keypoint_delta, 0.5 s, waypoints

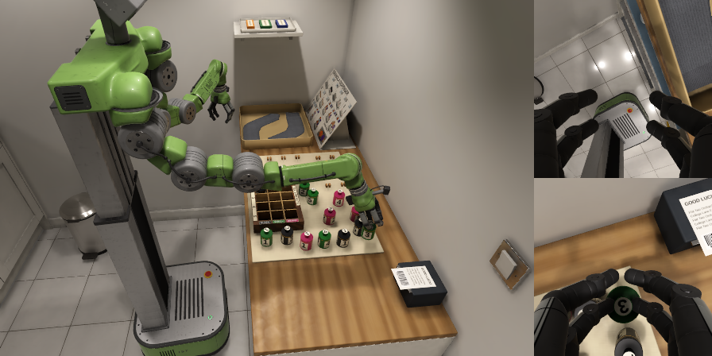R 373 851 804, 50 86 -10, -20 0 -98, 5, tips 18 -11 145, 18 9 144, -18 16 146, -18 -16 146. L -229 854 1527, 0 100 -1, 93 0 -37, 54, tips 18 35 147, 18 -35 146, -18 -35 146, -18 35 147. Base. Camera 992, 0 63 77, 100 0 0

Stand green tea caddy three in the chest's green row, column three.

R386474585495500470488500482t500500500i500500500m500493498r500507498 L499500501505500497497500501t500499500i500500500m500500500r500500499 B500500500
